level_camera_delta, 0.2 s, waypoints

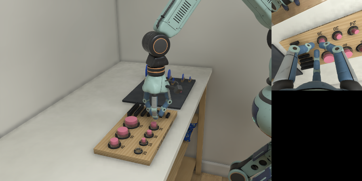R 56 435 841, 0 100 0, -95 0 -31, 15, tips 0 -16 146, 13 8 147, -13 8 146. Base. Camera 504, -2 38 93, 100 4 0

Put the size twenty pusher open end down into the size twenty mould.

R540500590501501499499t500501500i499500500m500500500 B500500500
